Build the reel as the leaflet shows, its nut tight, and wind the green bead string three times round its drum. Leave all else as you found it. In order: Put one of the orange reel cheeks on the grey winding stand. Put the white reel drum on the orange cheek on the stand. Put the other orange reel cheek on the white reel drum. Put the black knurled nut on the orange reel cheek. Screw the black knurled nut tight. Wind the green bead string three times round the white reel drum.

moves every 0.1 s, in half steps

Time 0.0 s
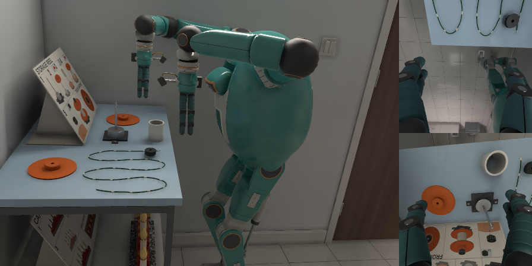C522 R454593588501600500513499401126t500425646i512574647m488574647e468542661 L496589502500600499487501599126t500575645i512426647m488426647e561532465

hold
B501501502
B502505506
B503510513
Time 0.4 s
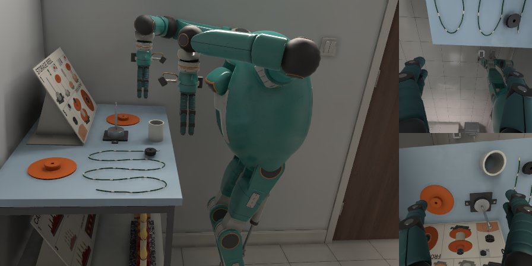C522 R454593586501600499514499401126t500425646i512574647m488574647e467542659 L497589500500600499486501599126t500575645i512426647m488426647e562532465

B505515519
B507520525
B509525531
B510528536
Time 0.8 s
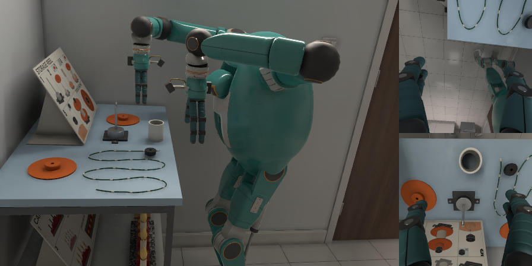C522 R454593567501600499522499403126t500425646i512574647m488574647e462542644 L504589485500600499478501598126t500575645i512426647m488426647e570532456

B511531540
B512534543
B512536545
B512537547
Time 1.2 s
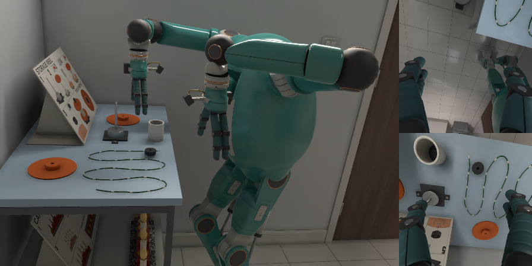C522 R456593537501600500535499406126t500425646i512574647m488574647e455542616 L517589463500600499465501594126t500575645i512426647m488426647e586532444

B512538548
B513538548
B513537547
B512535546
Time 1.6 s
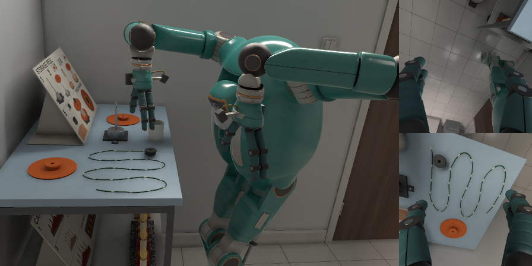C522 R464593506501600500548500412126t500425646i512574647m488574647e451542583 L535589441500600500452501588126t500575645i512426647m488426647e606532432

B511533543
B510530539
B509527534
B508523529
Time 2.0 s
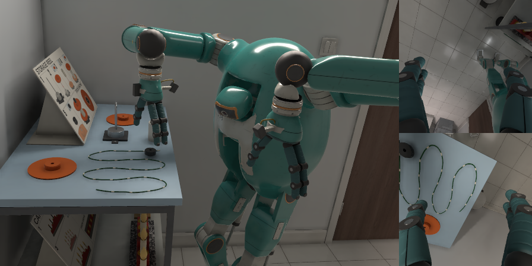C522 R473593485501600500557500418126t500425646i512574647m488574647e452542556 L550589427500600500444501583126t500575645i512426647m488426647e624532424

B507519524
B505514519
B503509512
B502504505
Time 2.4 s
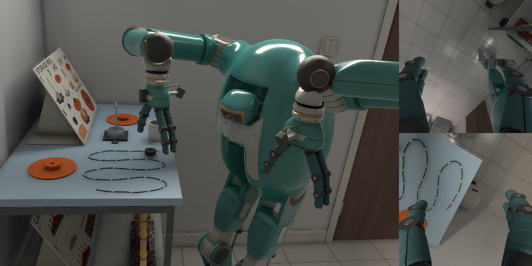C522 R479593472501600500561500421126t500425646i512574647m488574647e454542543 L559589420501600500439500579126t500575645i512426647m488426647e633532422

hold
hold
hold
hold
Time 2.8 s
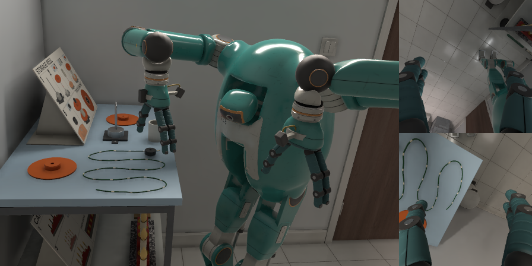C522 R478593473501600500561499421126t500425646i512574647m488574647e453542543 L558589420501600500439501579126t500575645i512426647m488426647e633532421

hold
hold
hold
R483506504500506500500t500506500i500494500m500494500
R464510510500512500500t500512500i500488500m500488500
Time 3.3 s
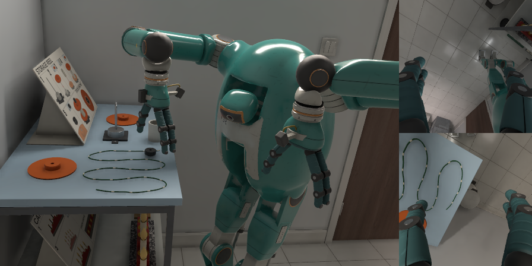C522 R478593473501600500561499421126t500425646i512573647m488573647e453542543 L558589420501600500439501579126t500575645i512426647m488426647e633532421

R445518516500514500500t500511500i500489500m500489500
R432522522500514500500t500509499i500490499m500490499
R416526525500514500500t500507500i500489500m500489500
R409528526500514500500t500506500i500489500m500489500
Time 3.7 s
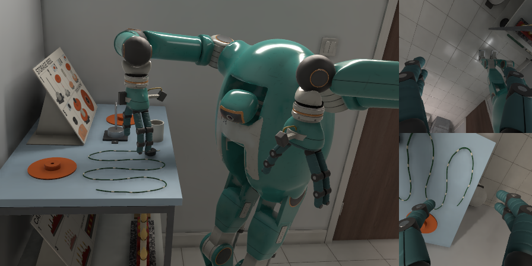C522 R463598477501600500551499414099t500440646i512557647m488557647e449545551 L558589420501600500439501579126t500575645i512426647m488426647e633532421

R406532529500514500500t500506500i500488500m500488500
R406530529500514500500t500507500i500489500m500489500
R405530528501514502500t500507500i500490500m500490500
R406530526501514502500t500508500i500495500m500495500e493508522
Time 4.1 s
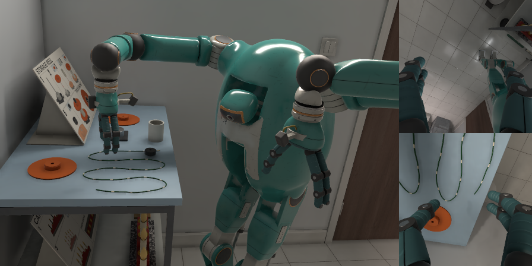C522 R442605483501600500542500409078t500448646i512543647m488543647e446549557 L558589420501600500439501579126t500575645i512426647m488426647e633532421

R406530529498512501500t500509500i500496500m500496500e493508519
R406528529498512501500t500509500e496512514
R406530529501514502500t500503499i500494499m500494499e500514503
R406532526501514502500t500499500i500499500m500499500e502514493
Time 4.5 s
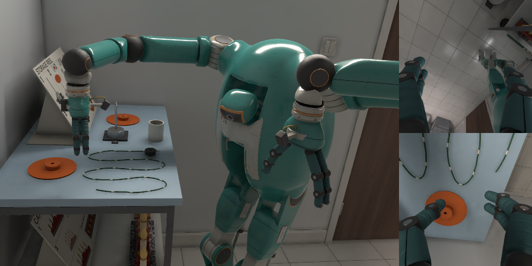C522 R422611489501600500533500406064t500458646i512539647m488539647e445552560 L558589420501600500439501579126t500575645i512426647m488426647e633532421

R410532525498514501500t500504500i500498500m500498500e504516486
R415530524498514501500t500503500i500502500m500502500
R429532522500514503500t500502500
R445536516501514502500
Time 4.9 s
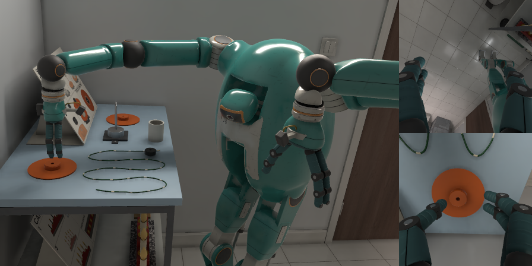C522 R404618495501600500523500403062t500460646i512539646m488539646e447555555 L558589420501600500439501579126t500575645i512426647m488426647e633532421

R461530510501514502500
R474522507498512501500
R486512505498508501500
hold
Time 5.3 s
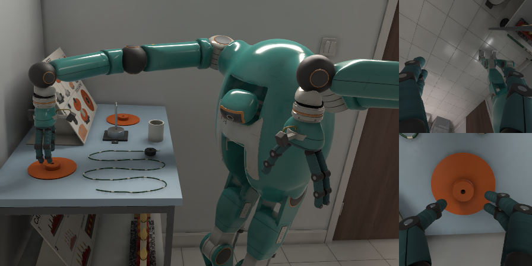C522 R397623497501600500514499401063t500459646i512539646m488539646e450558549 L558589420501600500439501579126t500575645i512426647m488426647e633532421

hold
hold
R504512502
R507526505501500502500
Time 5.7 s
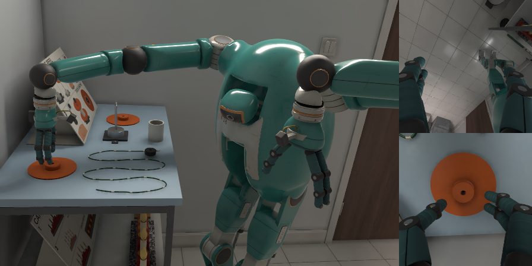C522 R398624497500600500514500401063t500459646i512539646m488539646e450559550 L559589420501600500439501579126t500575645i512426647m488426647e633532421

R508536506
R505538503
R504532502
R503520500
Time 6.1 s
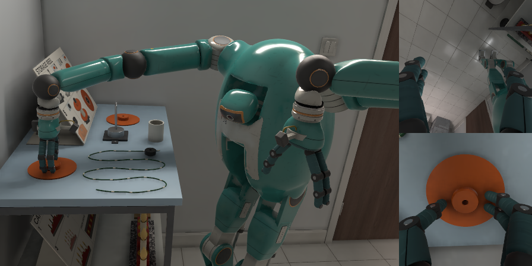C522 R399632498500600500514500401063t500459646i512539646m488539646e449563552 L558589420501600500439501579126t500575645i512426647m488426647e633532421

R500508500
hold
hold
Rt500504500i500496501m500496501
Rt500512500i500488501m500488501
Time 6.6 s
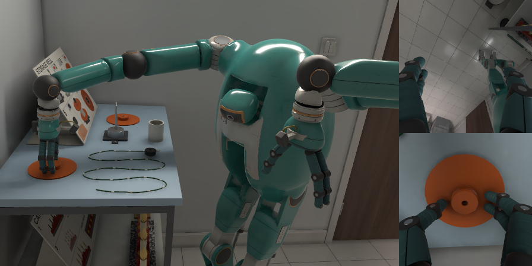C522 R399632497500600500514500401062t500460646i512539646m488539646e449563552 L559589420501600500439501579126t500575645i512426647m488426647e633532421

Rt500512500m500488500
Rt500512500i500488500m500488500
Rt500505499i500497499m500497499
Rt500514495i500491497m500492497
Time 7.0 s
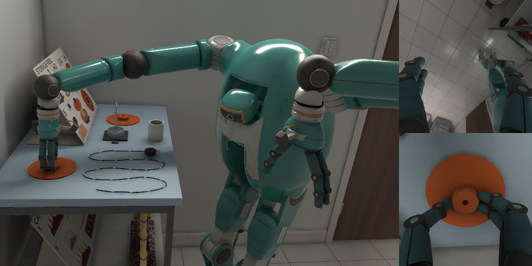C522 R399632498500600500514500401041t500470646i512529647m488527647e449563552 L559589420501600500439501579126t500575645i512426647m488426647e633532421

Rt500523491i500484495m500485495
R502504499t500526490i500482494m500483494
Rt500527490i500479494m500480494
hold
hold
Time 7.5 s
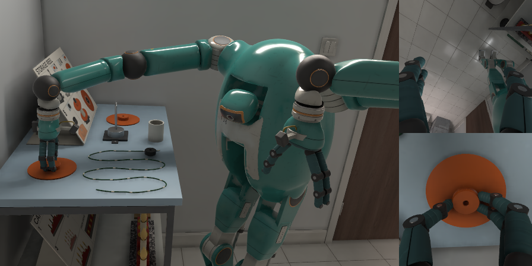C522 R399632498500600500514500401038t500472645i512527645m488526646e449563552 L559589420501600500439501579126t500575645i512426647m488426647e633532421

R501488502
R503472503
R509452511
R521440521
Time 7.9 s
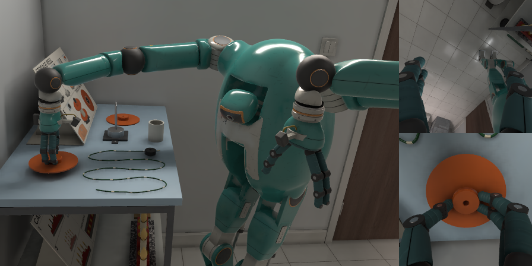C522 R400627498500600500514500401038t500472645i512527646m488526646e447560556 L558589420501600500439501579126t500575645i512426647m488426647e633532421

R532430533e475456575
R542424543e477452581
R549424547e484456583
R553430552e489462579
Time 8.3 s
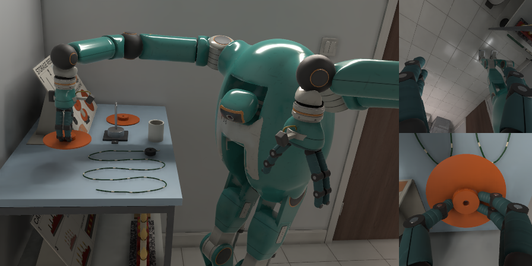C522 R410609508499600500514500401038t500472645i512527646m488526646e443551574 L558589420501600500439501579126t500575645i512426647m488426647e633532421

R557442556e496466581
R562454562e500470582
R568464568
R569474570
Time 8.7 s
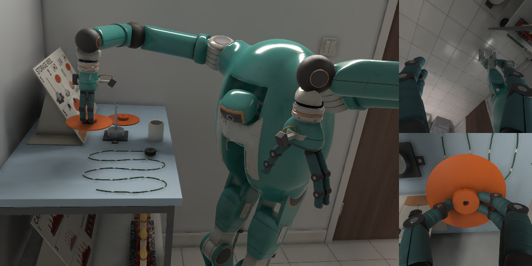C522 R423600522499600500514500401038t500472645i512527646m488526646e442544592 L558589420501600500439501579126t500575645i512426647m488426647e633532421

R564476564
R557480556
R548484546
R537488537
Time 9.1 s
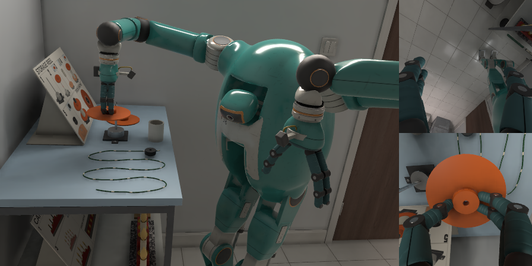C522 R435596534499600500514500401038t500472645i512527646m488526646e446541606 L559589420501600500439501579126t500575645i512426647m488426647e633532421

R524492524
R515496514
R507498505502500499500
hold
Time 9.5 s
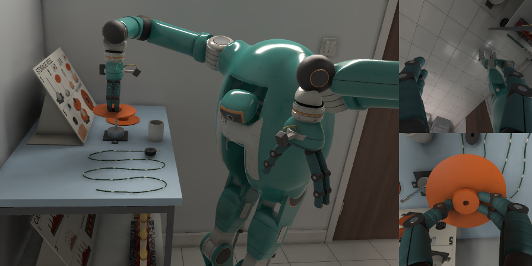C522 R438595536500600500514501401038t500472645i512527646m488526646e447539610 L559589420501600500439501579126t500575645i512426647m488426647e633532421

hold
hold
R498500515
R495500534
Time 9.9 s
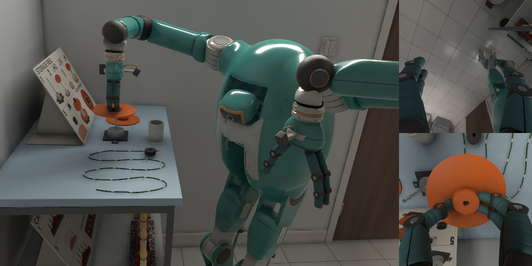C522 R437595538500600501514501401038t500472645i512528646m488526646e447539611 L558589420501600500439501579126t500575645i512426647m488426647e633532421

R489500552
R487500564
R486500576
R486500581
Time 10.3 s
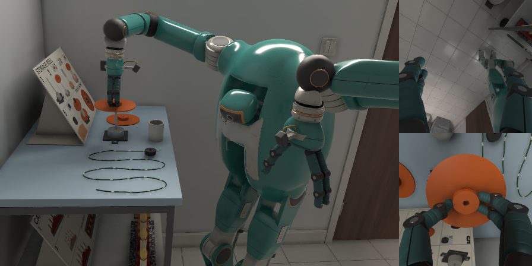C522 R434595553500600500514500401038t500472645i512528646m488526646e453537623 L558589420501600500439501579126t500575645i512426647m488426647e633532421

R488498577
R490500570
R491504556500500497500
R493506541
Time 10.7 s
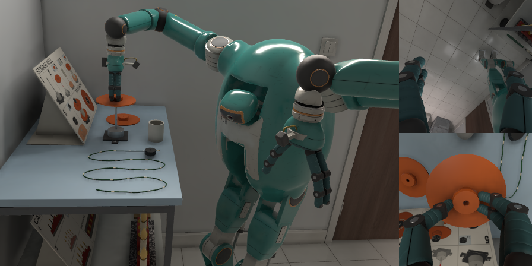C522 R432595566501600500514500401038t500472645i512528646m488526646e462533634 L559589420501600500439501579126t500575645i512426647m488426647e633532421

R496508522
R498510510
hold
hold
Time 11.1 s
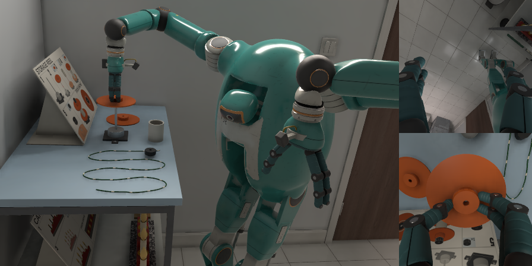C522 R432597569501600501514500401038t500472645i512528646m488526646e464532635 L558589420501600500439501579126t500575645i512426647m488426647e633532421

hold
R500502497
R500506497
R500510497
R500510500
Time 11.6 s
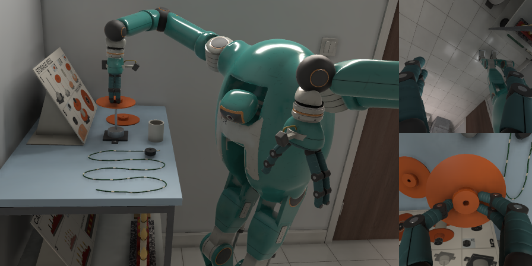C522 R432598568501600501514500401038t500472645i512527646m488526646e463532635 L558589420501600500439501579126t500575645i512426647m488426647e633532421

R500512500
R502514499
R502508499
R502504499498500501500
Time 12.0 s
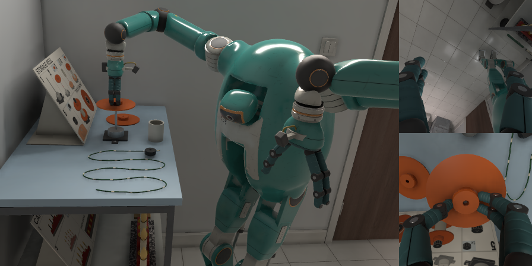C522 R432600568501600501514500401038t500472645i512527646m488526646e463533635 L558589420501600500439501579126t500575645i512426647m488426647e633532421

hold
hold
R500512497
R502526499
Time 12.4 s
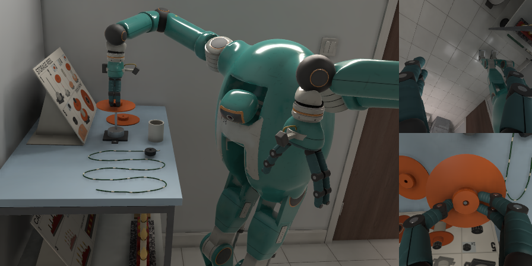C522 R432602568500600500514500401038t500472645i512527646m488526646e463533635 L558589420501600500439501579126t500575645i512426647m488426647e633532421

R502538499
R502546499
R500548497
R500548497
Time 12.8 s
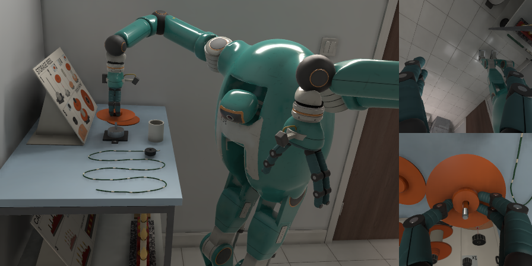C522 R432612568500600500514500401038t500472645i512527646m488526646e462535635 L558589420501600500439501579126t500575645i512426647m488426647e633532421

R502550499
R502550499e492510494
R499544498
R499538498
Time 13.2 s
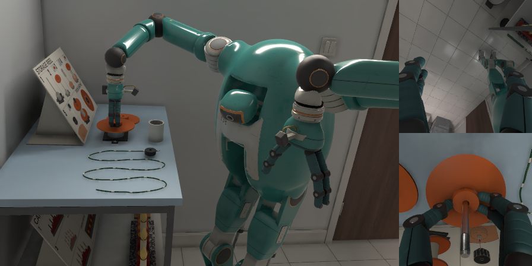C522 R432621568500600500514500401038t500472645i512527646m488526646e460538633 L558589420501600500439501579126t500575645i512426647m488426647e633532421

R502528499
R502516499t500520494i500484496m500485496
R500506500t500507498i500495499m500495499
R500504500t500499500i500501500m500501500
Rt500498500i500502500m500502500
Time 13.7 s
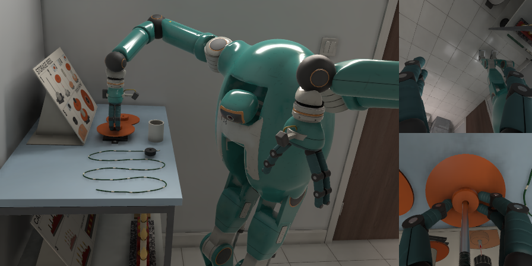C522 R432624568500600500514500401041t500469645i512528646m488527646e459540633 L559589420501600500439501579126t500575645i512426647m488426647e633532421

R500504500t500498500i500504500m500503500
Rt500497500i500505500m500504500
Rt500491500i500510500m500511500
Rt500490501i500511501m500513501
Rt500490501i500510501m500512501
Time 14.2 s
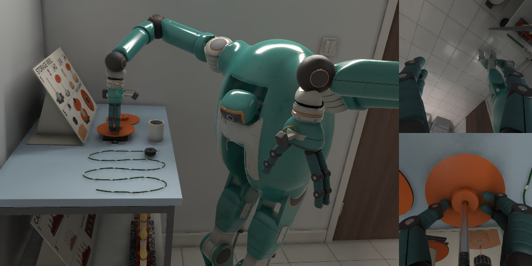C522 R432624568500600500514500401053t500464645i512535646m488533646e459540633 L559589420501600500439501579126t500575645i512426647m488426647e633532421

Ri500507501m500509501
Rt500496500i500505501
Rt500502499i500499500m500499500
Rt500509499i500493500m500493500
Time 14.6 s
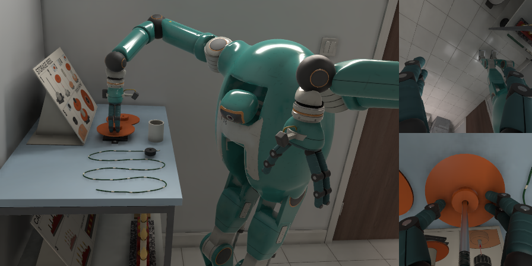C522 R432624568500600499514499401067t500457645i512540646m488541646e459539633 L559589420501600500439501579126t500575645i512426647m488426647e633532421

Rt500517498i500488499m500487499
Rt500519497i500485498m500484498
R500502503t500512498i500490499m500489499
R500486500t500503499i500499500m500499500
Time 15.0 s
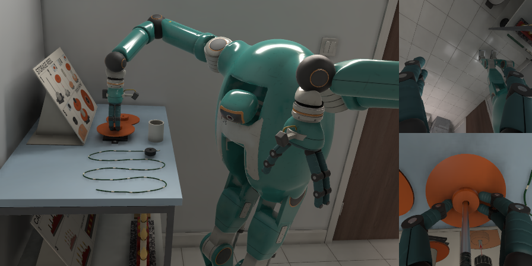C522 R432624568500600500514500401041t500471644i512529645m488528645e459540633 L558589420501600500439501579126t500575645i512426647m488426647e633532421

R502464499t500491501i500510501m500511501
R502440499500498500500t500484501i500515501m500516501
R500424500500496500500t500485501i500514501m500515501
R498412501500494500500
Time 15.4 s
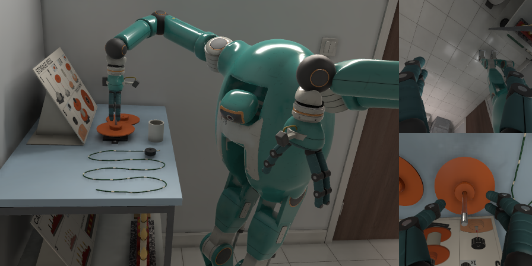C522 R432613568500600500516500401067t500457645i512542647m488541647e462536634 L559589420501600500439501579126t500575645i512426647m488426647e633532421

R503406500502494499500
R513416499502494499500m500501500
R523434496500492500500
R533460495500492500500
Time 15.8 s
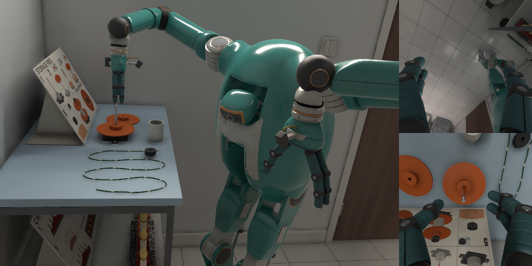C522 R435594568500600500522500402074t500454645i512545647m488545647e465531636 L558589420501600500439501579126t500575645i512426647m488426647e633532421

R536484495502494499500
R523498499502496499500
hold
hold
hold
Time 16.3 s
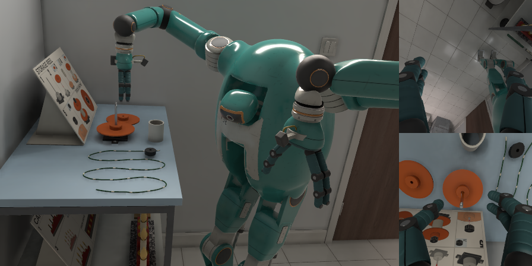C522 R439593567500600501524500403074t500454645i512545647m488545647e466530637 L558589420501600500439501579126t500575645i512426647m488426647e633532421

B499502499
R502500499 B495507495
B489515490
B485523486
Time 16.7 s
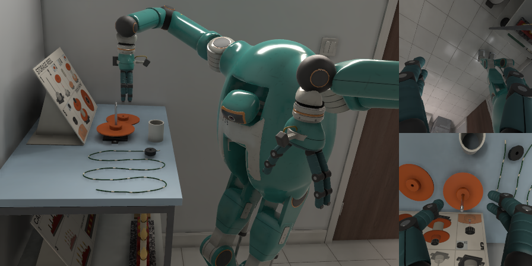C522 R443594568501600500522500403074t500454645i512545647m488545647e471530637 L559589419501600500440501580126t500575645i512426647m488426647e634532419

B481529483
R503498497 B480532481
B480532481
B481529482
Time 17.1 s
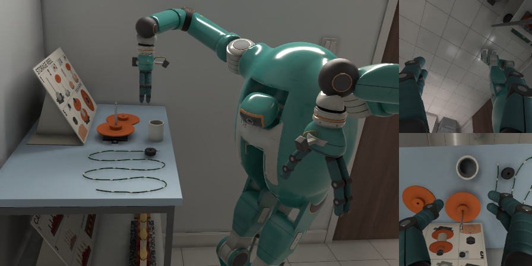C522 R460593569500600500517500401074t500454645i512545647m488545647e490530637 L568589414501600500444501583126t500575645i512426647m488426647e642532410

B484524485
B489518489
B494510494
hold
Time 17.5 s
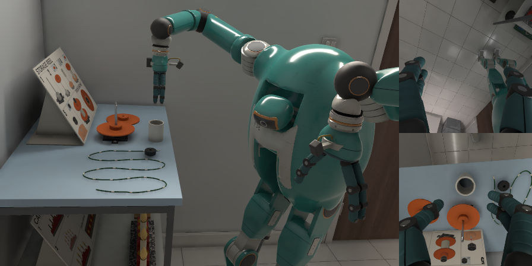C522 R470593569500600501514501401074t500454645i512545647m488545647e503530636 L574589411500600500447500585126t500575645i512426647m488426647e647532404

hold
hold
hold
hold
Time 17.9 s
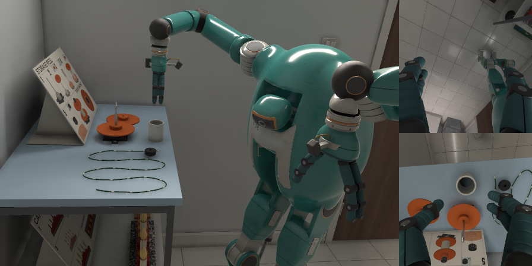C522 R469593570500600500514500401074t500454645i512545647m488545647e503530636 L573589411501600499447501585126t500575645i512426647m488426647e647532405

hold
hold
hold
R500514500
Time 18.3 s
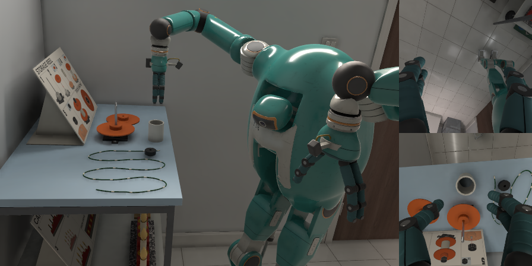C522 R470593570500600500514500401074t500454645i512545647m488545647e503530636 L573589411501600500447501585126t500575645i512426647m488426647e647532404

R500530500
R500546500
R498556501
R500558500
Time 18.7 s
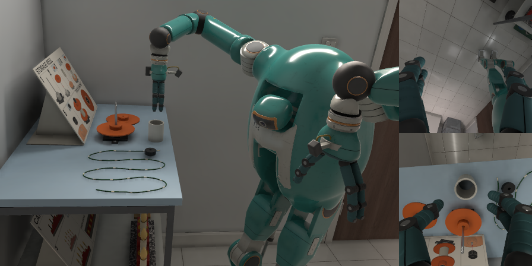C522 R470602570501600501514501401074t500454645i512545647m488545647e502532636 L573589411501600500447501585126t500575645i512426647m488426647e647532404

R500552500498500501500
R500540500
R500528500
R500516500
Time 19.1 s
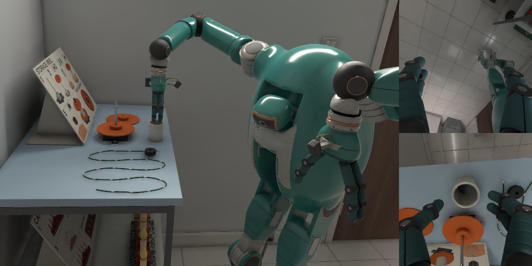C522 R470611570500600500514500401074t500454645i512545647m488545647e500534635 L573589411501600500447501585126t500575645i512426647m488426647e647532404

hold
hold
hold
R500510500
R500522500
